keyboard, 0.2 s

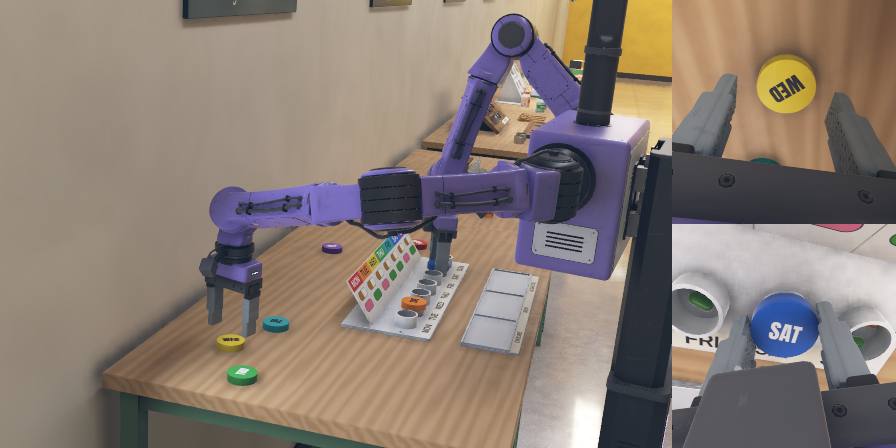R 279 631 1951, 0 100 1, -11 -1 99, 50. L -149 620 1488, 0 100 0, -82 0 57, 70. Base. Camera 660, 2 27 96, 100 -6 0

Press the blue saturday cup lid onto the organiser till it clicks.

R> r7 x14
